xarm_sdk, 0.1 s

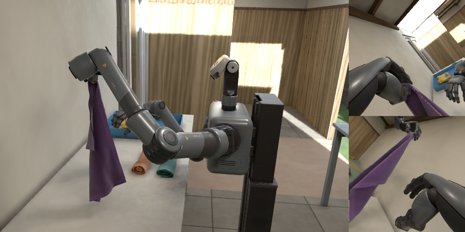R 550 -107 1087, 42 56 -71, 43 57 70, 56, tips 17 10 123, 27 83 125, 6 83 125, -16 83 121. L 585 144 1373, 18 -61 -77, -23 74 -64, 0, tips 17 -46 120, 25 -59 124, 6 -58 125, -13 -52 121. Base. Camera 157 1263 1605, 9 -95 -30, -99 -11 3
right.set_servo_cartesian([550.2, -107.5, 1087.4, 135.4, 0.0, 142.8])
right.set_gripper_position(497)
right.move_thumb(16.6, 10.5, 123.4)
right.move_index(26.9, 83.1, 124.7)
right.move_middle(5.6, 83.1, 124.5)
right.move_ring(-15.9, 83.3, 120.7)
left.set_servo_cartesian([584.7, 143.9, 1372.8, -140.5, -0.4, -163.1])
left.set_gripper_position(0)
left.move_thumb(17.4, -45.8, 119.7)
left.move_index(24.6, -58.6, 124.0)
left.move_middle(5.6, -58.1, 124.5)
left.move_ring(-13.1, -52.5, 121.0)
base.move(0.0, 0.0, 0.0)

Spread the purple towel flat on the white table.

right.set_servo_cartesian([561.3, -111.4, 1092.2, 135.4, 0.0, 143.3])
right.set_gripper_position(519)
right.move_thumb(16.6, 8.5, 123.4)
right.move_index(26.8, 83.5, 124.7)
right.move_middle(5.6, 83.4, 124.6)
right.move_ring(-15.8, 83.8, 120.7)
left.set_servo_cartesian([590.3, 142.5, 1372.7, -140.3, 0.0, -154.6])
left.move_thumb(21.5, -68.0, 107.9)
left.move_index(23.2, -41.3, 116.5)
left.move_middle(5.6, -47.7, 119.4)
left.move_ring(-13.2, -52.9, 121.1)
base.move(0.1, 0.0, 0.0)
